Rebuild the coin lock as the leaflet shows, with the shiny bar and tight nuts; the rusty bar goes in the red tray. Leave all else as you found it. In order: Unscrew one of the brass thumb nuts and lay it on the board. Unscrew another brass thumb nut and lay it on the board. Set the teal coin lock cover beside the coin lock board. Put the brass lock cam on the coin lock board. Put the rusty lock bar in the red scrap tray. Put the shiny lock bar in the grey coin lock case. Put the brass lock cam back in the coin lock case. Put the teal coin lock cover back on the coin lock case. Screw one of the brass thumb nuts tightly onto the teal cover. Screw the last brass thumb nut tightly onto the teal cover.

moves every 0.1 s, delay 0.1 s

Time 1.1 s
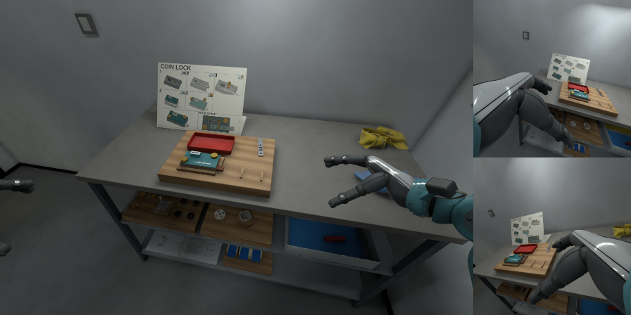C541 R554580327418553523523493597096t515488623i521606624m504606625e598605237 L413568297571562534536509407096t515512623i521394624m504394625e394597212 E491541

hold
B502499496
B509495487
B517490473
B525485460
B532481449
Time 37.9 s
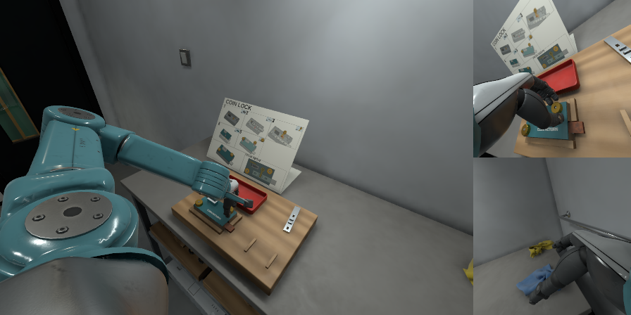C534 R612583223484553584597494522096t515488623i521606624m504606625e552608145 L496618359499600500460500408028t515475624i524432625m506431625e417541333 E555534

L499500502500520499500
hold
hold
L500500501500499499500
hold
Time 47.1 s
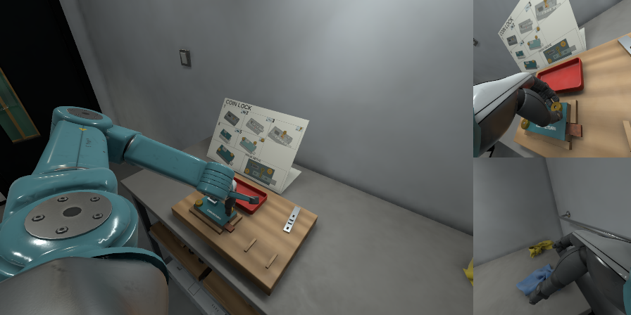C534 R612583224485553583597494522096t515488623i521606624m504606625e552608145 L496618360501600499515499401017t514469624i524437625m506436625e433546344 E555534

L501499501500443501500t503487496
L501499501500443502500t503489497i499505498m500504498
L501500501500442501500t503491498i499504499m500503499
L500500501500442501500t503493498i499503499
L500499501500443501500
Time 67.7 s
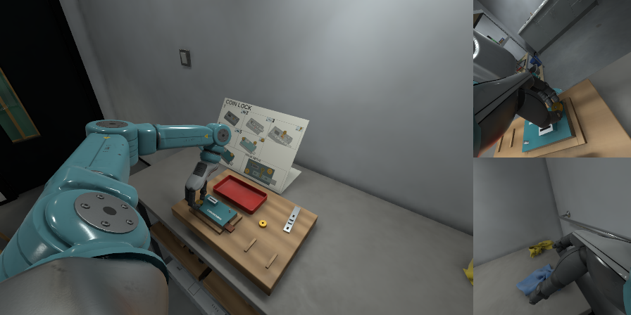C534 R612583223484553583597494522096t515488623i521606624m504606625e552608145 L471618368500600500527500596017t514468623i524437625m506436624e433550344 E555534

L500500500500443500500
L500500500500443500500
L500500500500443499500
L500500500500443499500e475465481
L500500500500455499500
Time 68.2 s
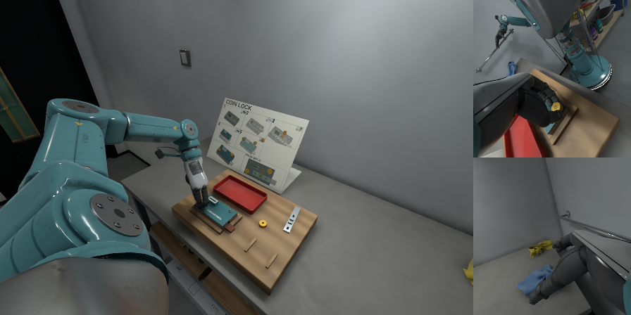C534 R612583224484553584597493522096t515488623i521606624m504606625e552608145 L471618368499600500430499572017t515468623i523437625m506436624e421535337 E555534

L500500500500477499500
hold
L500500501
L500500501500500500500
hold
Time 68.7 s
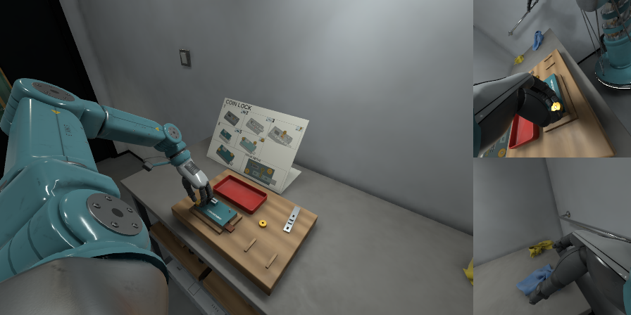C534 R612583224484553583597494522096t515488623i521606624m504606625e552608145 L470618368500600500412500547017t515468623i523437625m507436625e419531334 E555534

hold
L500500501500501500500t502487496i499507498m499506498
L500500501500503500500t501496499i500502499m500502499
L501500501500511500500t500501500i500499500m500499500
L501499501500522500500t500501500
L501499500500538500500t499502500i499499500m500499500
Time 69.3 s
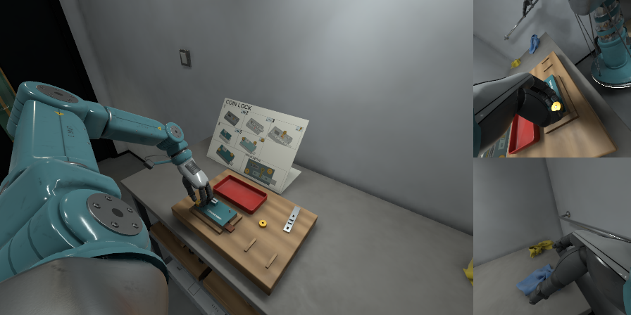C534 R612583224485553583597493522096t515488623i521606624m504606625e552608145 L471618369500600500420500561020t516470624i524434625m506435625e420534336 E555534

L501500500500551500500m500499500
L500501500500556500500
L500501500500557500500
L501500500500558501500
L501500500500558501500
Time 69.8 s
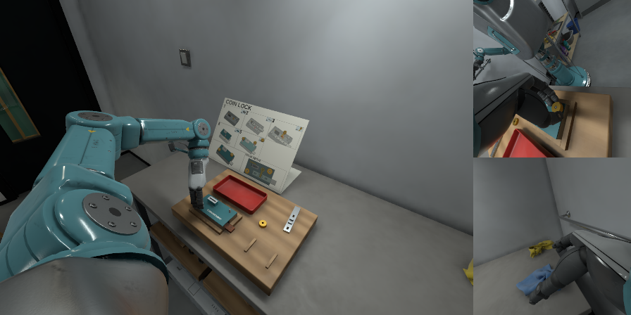C534 R612583224485553583597494522096t515488623i521606624m504606625e552608145 L471618368501600500506500600022t515471624i523434625m506434625e432549343 E555534

L501500500500558501500i500501500
L501501500500554501500
L501501500500535501500
L501500499500514501500
hold
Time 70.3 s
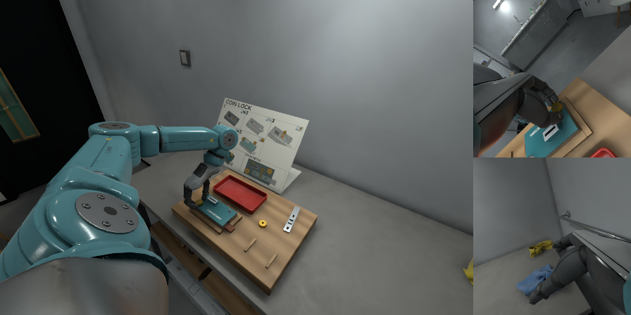C534 R612583224485553583597493522096t515488623i521606624m504606625e552608145 L471618368500600500571500571022t515471624i523434625m506434625e437553345 E555534

L500500500
hold
Lt500502500i501500500
Lt501494499i500503499m500503499
L500500500500499500500t501490498i500505499m500505499
Lt501488497i499506498m500505498
L500500500500493500500t501489497m500505498
